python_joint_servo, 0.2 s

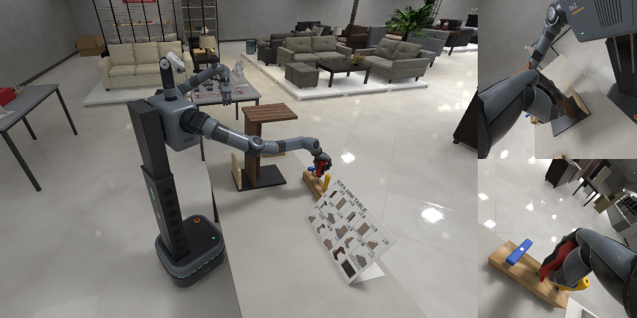R joints 41 53 -36 48 52 -45 25, 691 -568 910, 0 0 -100, 92 -40 0, 35, tips 15 22 123, 26 73 124, 6 74 125, -14 67 121. L joints 59 55 -28 108 125 -94 -48, 461 82 1199, -7 -10 -99, 47 88 -12, 10, tips 17 -34 123, 25 -60 124, 6 -60 125, -14 -61 120. Torso joints 728. Base. Camera -471 -1195 1799, 53 64 -56, 77 -64 -1
right.servo_j([0.720, 0.930, -0.627, 0.841, 0.899, -0.786, 0.442])
right.gripper.move(0.035)
right.move_thumb(0.015, 0.022, 0.123)
right.move_index(0.026, 0.073, 0.124)
right.move_middle(0.006, 0.074, 0.125)
right.move_ring(-0.014, 0.067, 0.121)
left.servo_j([1.038, 0.967, -0.491, 1.887, 2.175, -1.649, -0.836])
left.gripper.move(0.010)
left.move_thumb(0.017, -0.034, 0.123)
left.move_index(0.025, -0.060, 0.124)
left.move_middle(0.006, -0.060, 0.125)
left.move_ring(-0.014, -0.061, 0.120)
torso.move(0.728)
base.move(0.000, 0.000, 0.000)

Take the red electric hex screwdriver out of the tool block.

right.servo_j([0.715, 0.981, -0.598, 0.928, 0.900, -0.854, 0.462])
right.gripper.move(0.020)
right.move_thumb(0.023, 0.068, 0.102)
right.move_index(0.024, 0.044, 0.114)
right.move_middle(0.006, 0.056, 0.118)
right.move_ring(-0.014, 0.066, 0.121)
left.servo_j([1.036, 0.968, -0.490, 1.888, 2.175, -1.649, -0.837])
left.gripper.move(0.011)
left.move_index(0.024, -0.060, 0.125)
left.move_ring(-0.013, -0.061, 0.120)
